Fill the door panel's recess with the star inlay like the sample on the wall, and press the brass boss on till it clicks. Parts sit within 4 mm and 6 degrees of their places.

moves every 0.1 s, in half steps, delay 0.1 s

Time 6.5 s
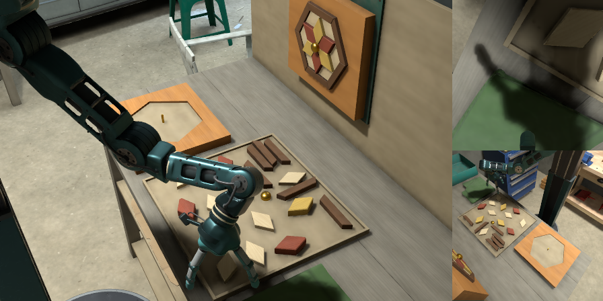C538 R484749454500600500587500550148t500416653i573542653m427542653e440685490

hold
R508500502497504495500t500506500i495497500m505497500
R521498506491512487500t500512500i490494500m510494500
R541494511484524475500t500511500i490494500m510494500
R558488517477536463500t500509500i491495500m509495500
R565482521472548456500t500506500i491495500m509495500
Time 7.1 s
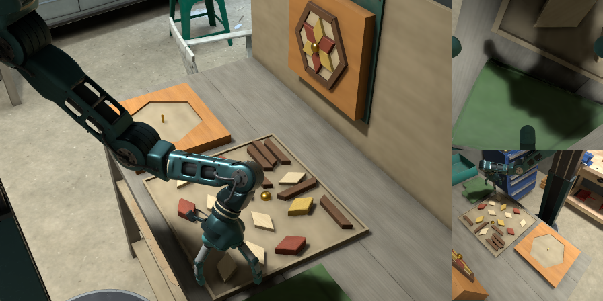C538 R492747455515598488593490536126t500429653i561535653m439535653e438687494

R565474527474554450500t500505500i491495500m509495500
R558468532476558448500t500505500i491495500m509495500
R545466534481562447500t500507500i491495500m509495500
R532466537486564451500t500508500i491495500m509495500
R518468542492566452500t500508500i490494500m510494500
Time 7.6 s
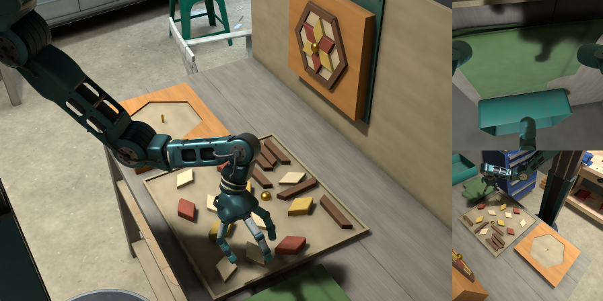C538 R506739463540580455587452492098t500439653i548528653m452528653e435693504

R506472547497568456500t500508500i490494500m510494500
R492480554500572459500t500508500i490494500m510494500
R487484559504572460500t500508500i489494500m511494500
R488492561509572459500t500509500i489494500m511494500
R495498567513570458500t500512500i489494500m511494500
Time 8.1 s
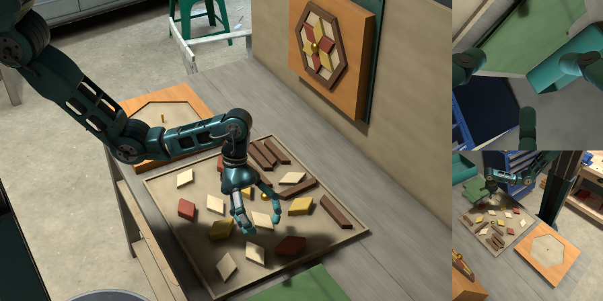C538 R505734476531566432544427449066t500452653i532519653m468519653e431698512

R497508574517568457500t500512500i495497500m505497500
R499516582523568459500t500513499i496498499m504498499
R499524589529566462500t500502499i497498499m503498499
R501530599536566466500t500506498i489494496m511494496
R503536608541564469500t500503500i499500500m501500500
